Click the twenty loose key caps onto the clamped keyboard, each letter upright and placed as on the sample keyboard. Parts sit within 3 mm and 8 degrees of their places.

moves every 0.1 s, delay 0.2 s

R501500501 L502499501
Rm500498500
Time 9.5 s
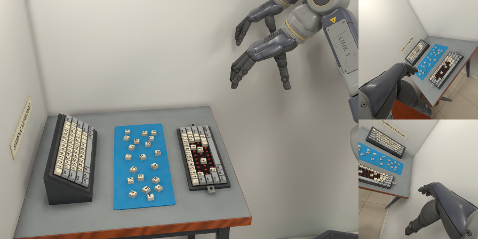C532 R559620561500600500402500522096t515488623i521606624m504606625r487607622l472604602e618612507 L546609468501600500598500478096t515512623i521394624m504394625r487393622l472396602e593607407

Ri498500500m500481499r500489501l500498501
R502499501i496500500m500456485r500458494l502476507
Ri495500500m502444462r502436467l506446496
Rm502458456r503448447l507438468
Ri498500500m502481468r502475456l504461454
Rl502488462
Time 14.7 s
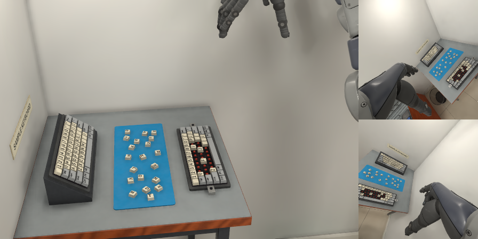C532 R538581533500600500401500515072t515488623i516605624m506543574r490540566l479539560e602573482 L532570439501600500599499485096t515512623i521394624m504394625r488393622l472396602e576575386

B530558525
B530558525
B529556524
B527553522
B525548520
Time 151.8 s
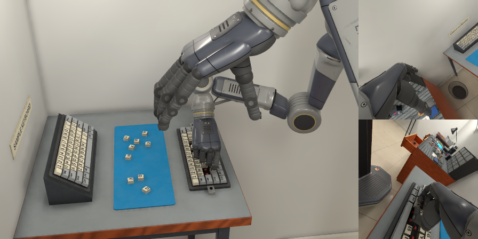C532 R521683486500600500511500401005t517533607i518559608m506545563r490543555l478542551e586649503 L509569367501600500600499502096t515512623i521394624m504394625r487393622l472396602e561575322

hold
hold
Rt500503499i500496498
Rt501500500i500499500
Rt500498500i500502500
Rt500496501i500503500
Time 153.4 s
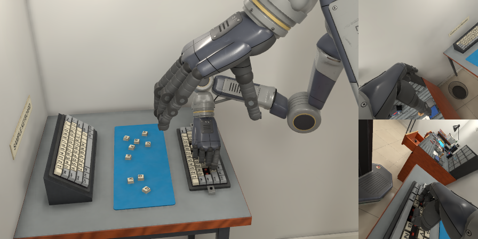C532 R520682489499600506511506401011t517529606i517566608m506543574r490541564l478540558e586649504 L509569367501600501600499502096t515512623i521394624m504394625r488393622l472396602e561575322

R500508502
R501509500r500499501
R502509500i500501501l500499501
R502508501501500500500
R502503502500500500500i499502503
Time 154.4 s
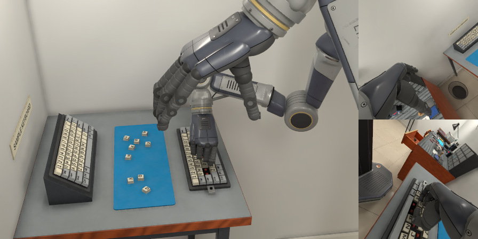C532 R518680490500600502508502400011t517529606i517566609m506543574r490540566l478539560e584648505 L509569367501600500600499502096t515512623i521394624m504394625r488393622l472396602e561575322

R460495475499522500500
R457498473500524500500
R456499473500524501500
R457500473500524501500
R457502473500524501500
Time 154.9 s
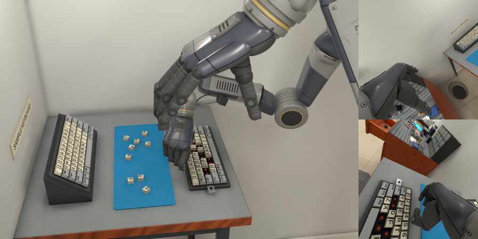C532 R497678477501600500469500405011t517529606i517565608m506543574r490540566l478539560e575646504 L509569367501600500600499502096t515512623i521394624m504394625r487393622l472396602e561575322

R458505473500524501500
R465510477500520502500
R477517485500513502500
R488519493500507501500
R496515498
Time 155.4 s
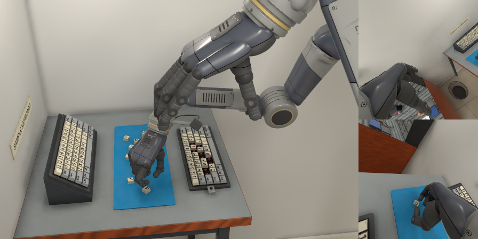C532 R477683464500600500437500423011t517529606i517565608m506543574r490540566l478539560e566643500 L509569367501600500600499502096t515512623i521394624m504394625r487393622l472396602e561575322

R500509501
R502504501
hold
hold
Rt500504500i500496500
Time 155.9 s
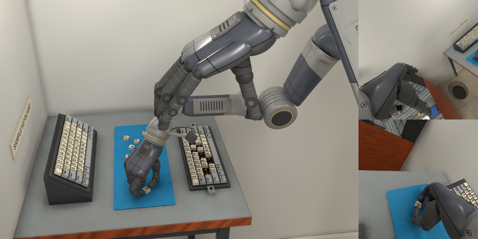C532 R476687463500600500435500424011t517529606i517565608m506543574r490540566l478539560e566643499 L509569367501600500600499502096t515512623i521394624m504394625r487393622l472396602e561575322

R502499501500499500500t500505500i501495500
Ri501495500
Ri501495500
Ri500495500
Rt500498499i500498498
Rt501501498i501497497m500500498r500501498l500501498
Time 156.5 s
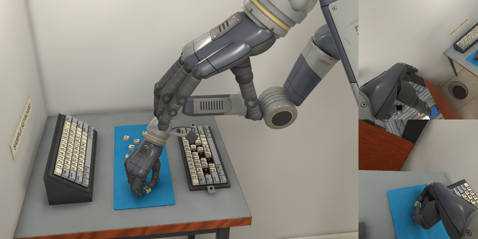C532 R476687463500600500436500423004t517533607i518560609m506543574r490540566l478539560e566643499 L509569367501600501600499502096t515512623i521394624m504394625r488393622l472396602e561575322

R501499501t501505497i501495496m500500497r500500497l501500497
R501495501i501496498m500500497l501501497
R502490501500501500500t500506498i501494498m500500497r500500497l501501497
R504486503500505500500m500500497r500500497
R507485506500510501500t500506497i501493497m500500497l500500498
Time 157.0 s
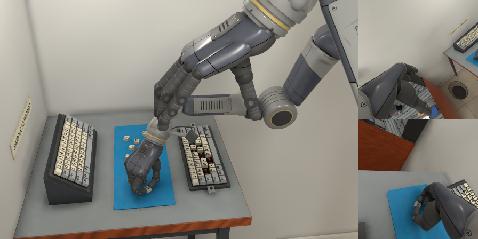C532 R476686464500600500435500424004t518532606i518560607m507543571r490540563l479540557e566643499 L509569367501600501600499502096t515512623i521394624m504394625r488393622l472396602e561575322

R513486511500520501500m500500497r500500497l500500498
R519489515500530500500
R522492517500534500500m500500497r500501497l500501498
R522494518500535500500
R522496518500536500500m500500497r500501498l500501498
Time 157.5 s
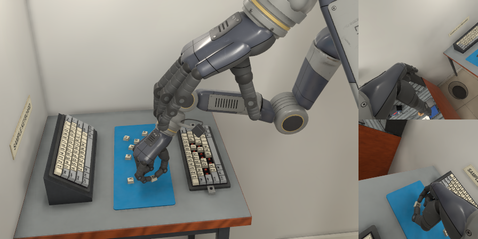C532 R482679469500600500412500452004t518532607i518559608m507543567r490540559l479540553e580648496 L509569367501600501600499502096t515512623i521394624m504394625r488393622l472396602e561575322

R522498518500536500500
R522499518500535499500
R522500518500535499500m500501499r499501499
R522500518501536500500
R522501518501536500500
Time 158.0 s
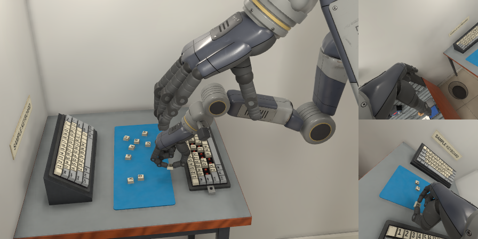C532 R494678479500600500401500517004t518532607i518559608m507543564r490541557l478541551e593651492 L509569367501600501600499502096t515512623i521394624m504394625r488393622l472396602e561575322

R522501518500535499500
R522502518500535499500
R522503518500536499500
R522504518500536499500
R522505518500535499500
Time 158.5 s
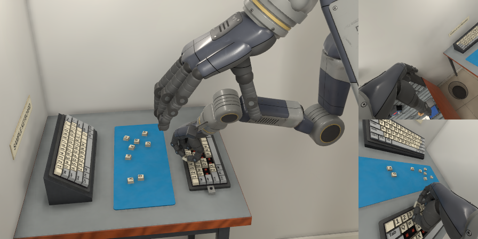C532 R505678489499600500434500575004t518532607i518559608m507544563r490542556l478541551e595652491 L509569367501600501600499502096t515512623i521394624m504394625r488393622l472396602e561575322

R520506517500533499500
R515508512500525499500
R509508508501515499500
R505505504
R502502501500501500500
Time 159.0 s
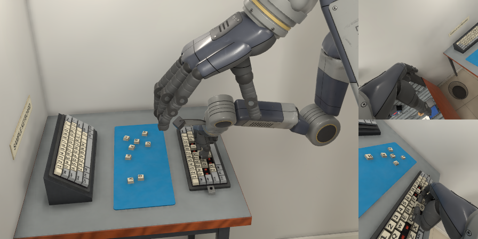C532 R515682497500600500484500599004t518532607i518559608m507544563r490542556l478541551e593651491 L509569367501600501600499502096t515512623i521394624m504394625r487393622l472396602e561575322

hold
hold
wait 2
R500501501500501500500
R501502501
R501502500
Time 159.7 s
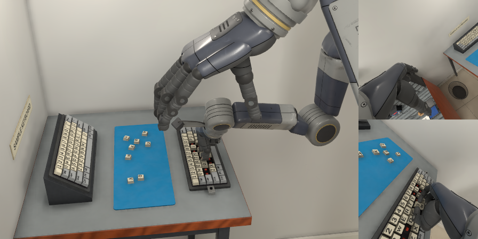C532 R515683498500600501487499599004t518532607i518559608m507544563r490542556l478541551e592651491 L509569367501600501600499502096t515512623i521394624m504394625r487393622l472396602e561575322

hold
hold
R501500501
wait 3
Rt500503498i501497499
Rt501500500i500499500
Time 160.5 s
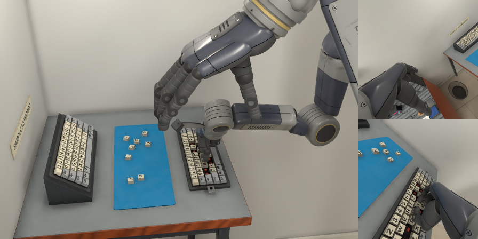C532 R515683498500600501488499599004t518532607i518559608m507544563r490542556l478541551e593651491 L509569367501600501600499502096t515512623i521394624m504394625r487393622l472396602e561575322

Rt500498500i500502500
Rt500496502i499503500
Rt499495501i499505500
Rt499498500i499504500m500499504r500499502l500499502
Rm500499507r500499506l500499503
